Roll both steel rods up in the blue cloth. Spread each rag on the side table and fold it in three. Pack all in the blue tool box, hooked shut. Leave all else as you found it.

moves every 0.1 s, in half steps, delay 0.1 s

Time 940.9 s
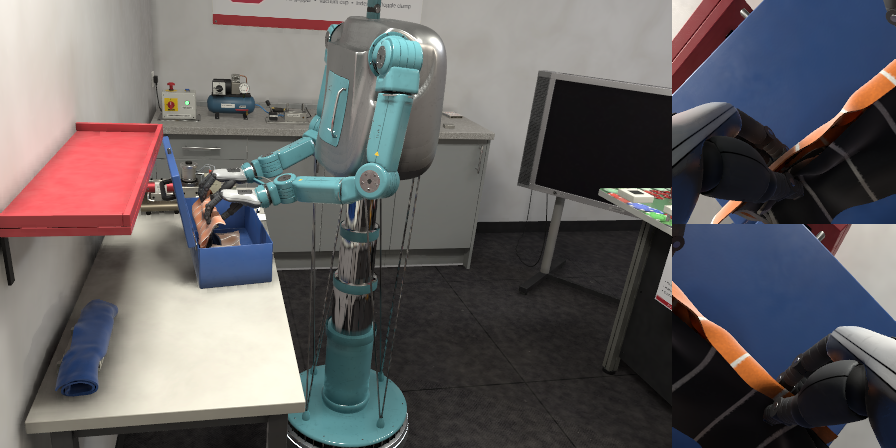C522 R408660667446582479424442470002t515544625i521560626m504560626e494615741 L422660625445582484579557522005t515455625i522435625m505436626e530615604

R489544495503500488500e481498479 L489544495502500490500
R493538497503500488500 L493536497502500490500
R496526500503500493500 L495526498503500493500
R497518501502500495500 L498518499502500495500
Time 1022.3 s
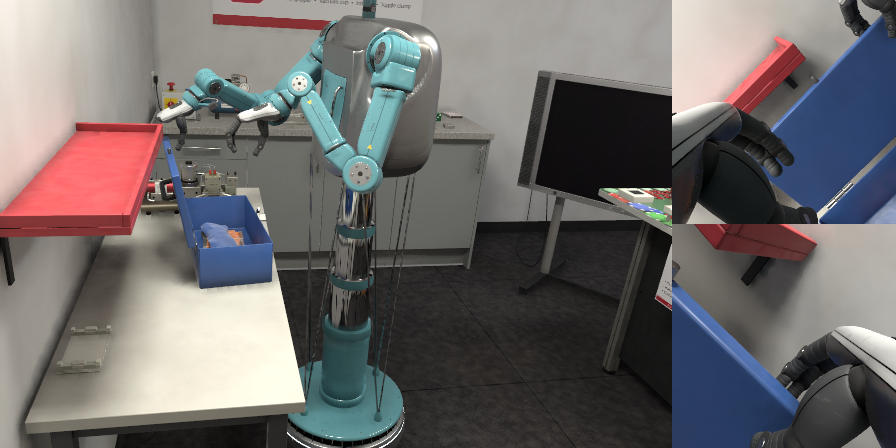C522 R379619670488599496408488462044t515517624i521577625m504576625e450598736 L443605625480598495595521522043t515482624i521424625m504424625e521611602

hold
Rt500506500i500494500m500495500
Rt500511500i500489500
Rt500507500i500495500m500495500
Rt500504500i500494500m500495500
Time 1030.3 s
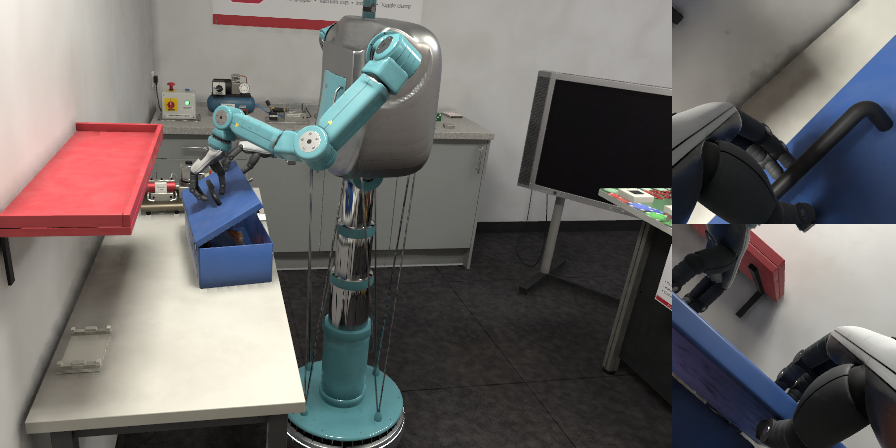C522 R424640686440576474430434470023t515528624i522566626m504566625e514611762 L418643640527596508592472526034t515478624i521429626m504428626e491597605

Rt500505499 Lt500496500i500506500m500506500
Lt500497500i500506500m500506500
Lt500496500i500506500m500506500
Lt500496500i500506500m500506500
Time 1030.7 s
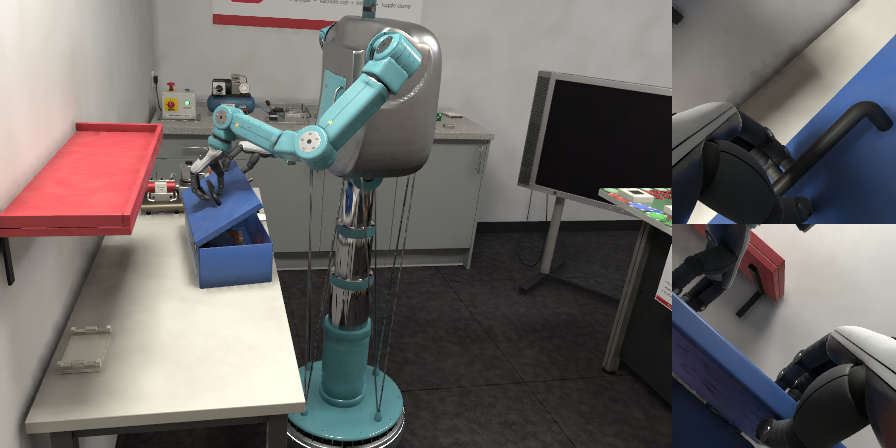C522 R424640686440576474430434470023t515528624i522566626m504566625e514611762 L418643640527596508592472526021t515472624i521436626m504436626e491597605

Lt500496500i500506500m500506500
Rt500504499 Lt500496500i500506500m500506500
Lt500496500i500506499m500506499
Lt500496500i500506499m500506499
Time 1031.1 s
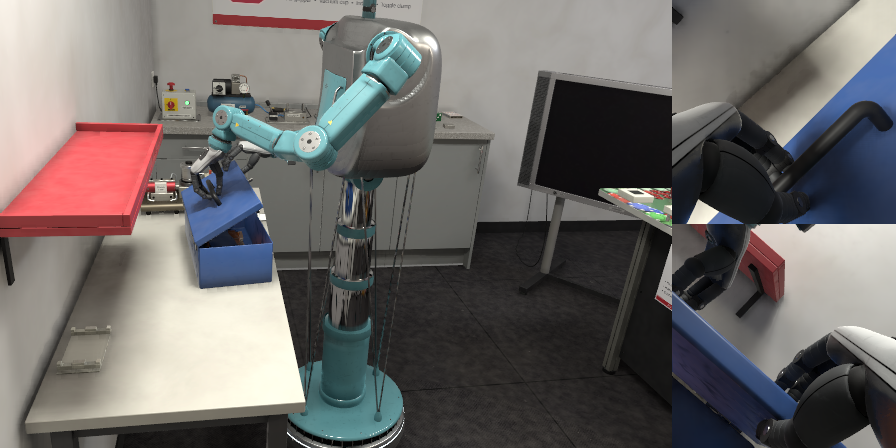C522 R424640686440576474430434470023t515528624i522566626m504566625e514611762 L418643640527596508592472526011t515468624i521442626m504443626e491597605

Lt500496500i500502500
Lt500495500
Lt500495500m500501500
Lt500495498i500506498m500501499
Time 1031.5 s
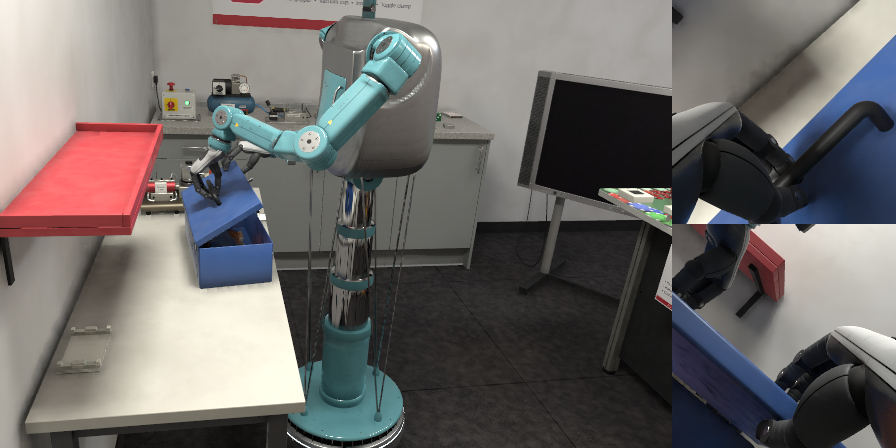C522 R424640686440576474430435470023t515528624i522566626m504566625e514611762 L418643640527596508592472526002t515464624i521446626m504449625e491597605

Rt500504500 Lt502484493i499514494m501506497
Lt503473487i498521490m501509495
Lt504471486i498522489m501510495
Lt503473487m500508496
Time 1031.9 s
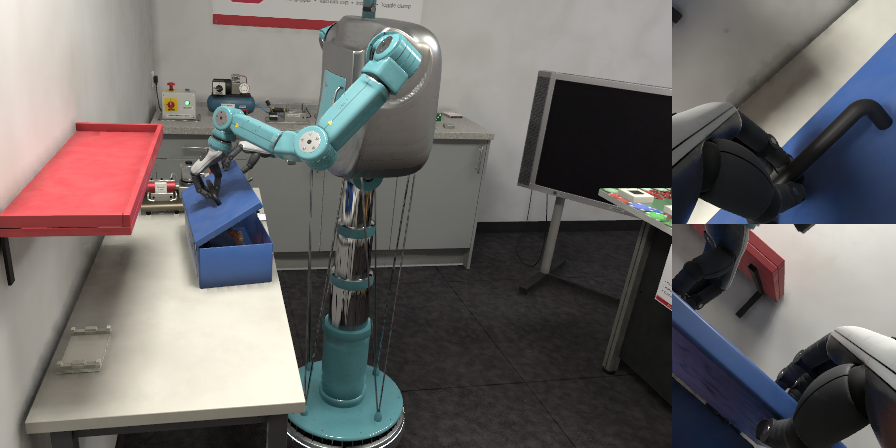C522 R424640686440576474430434470023t515528625i522566626m504566625e514611762 L418643640527596508592472526000t516459623i521448625m505452624e491597605

Lm500507496
Rt500503499
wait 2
Rt500502499
Rt500499499i500502500m500502500
Rt500492499i500508500m500508500 L498496499
Rt500485500i500513500m500513500 L496496498
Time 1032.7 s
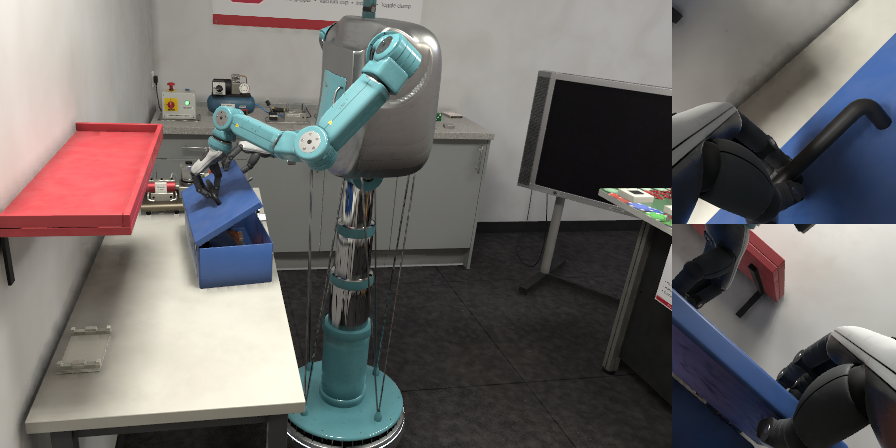C522 R424640686440576474430435470022t515529624i522566626m504566625e514611762 L418643640527596508592472526000t515459623i520448625m505452624e491597605

Rt500485500 L496494498
Rt500491501 L495494498
hold
Rm500501500 L495494498
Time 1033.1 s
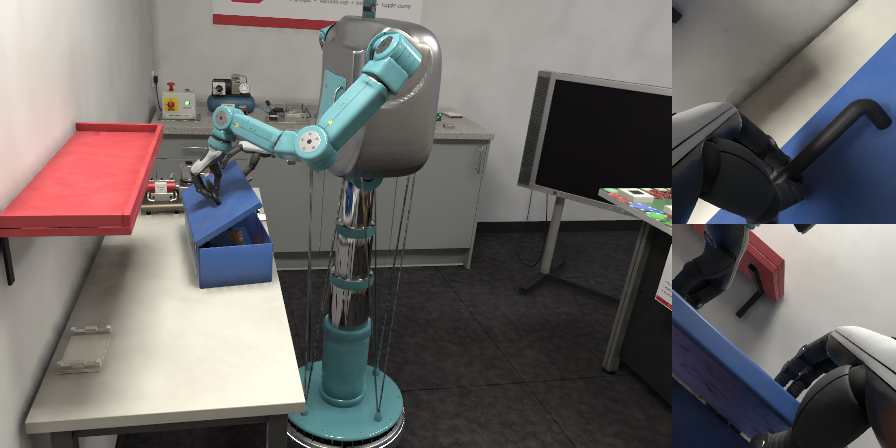C522 R424640686440576474430435470049t515514624i522579626m504578625e514611762 L418643640527596508592472526000t515459623i520449625m505452624e491597605

Rt500501500
hold
hold
R510496502501498498500
R519492506502496496500
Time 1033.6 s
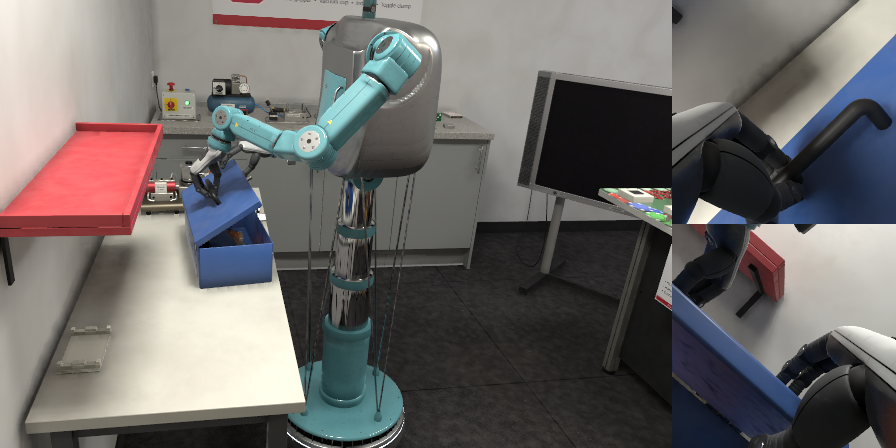C522 R424640686440576474430435470050t515514624i522579626m504579625e514611763 L418643640527596508592472526000t515459623i520449625m505452623e490596605

R532486512503490493500
R541482516506484492500
R546482516507478490500
R545486513507476488500
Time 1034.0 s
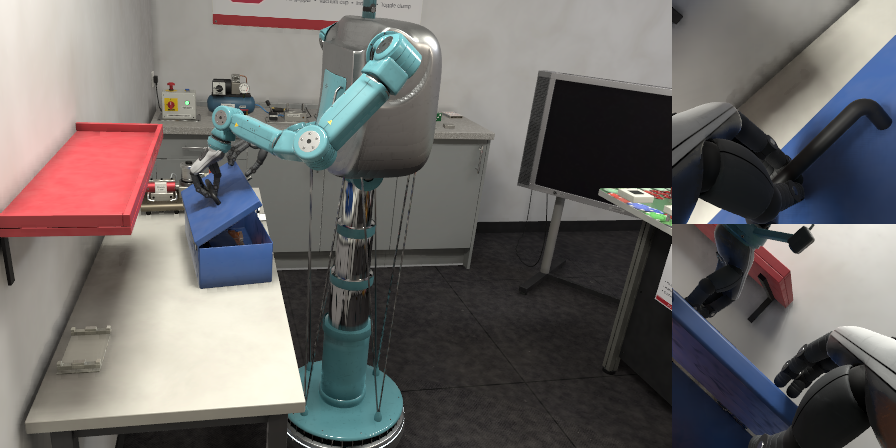C522 R432636688446579471430439462050t515514624i522579626m504579625e514608771 L418643640527596508592472526000t515459623i520449625m505452623e490596605

R538496508507474488500
R531504505507474490500
R524508504506472492500
R521510503507472494500
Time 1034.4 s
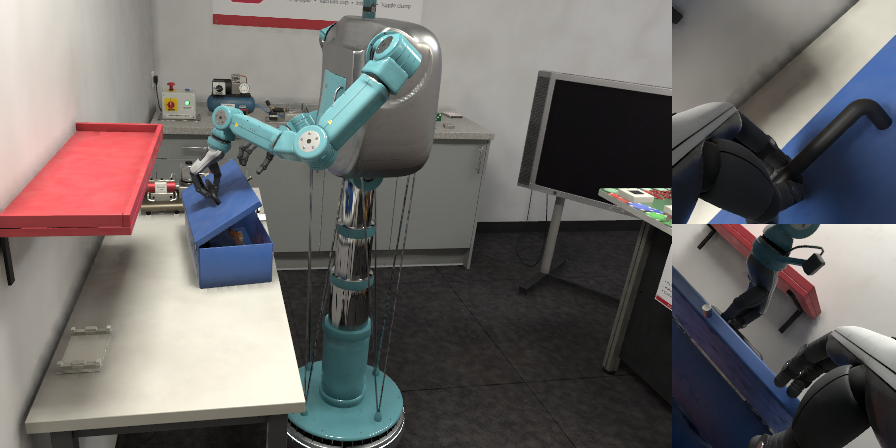C522 R440636690459585467434447446050t515514624i522579626m504579625e506601784 L418643640527596508592472526000t515459623i520449625m505452623e490596605

R522512501507472494500
R520514500506472492500
R521516498506472492500
R519520497507472494500
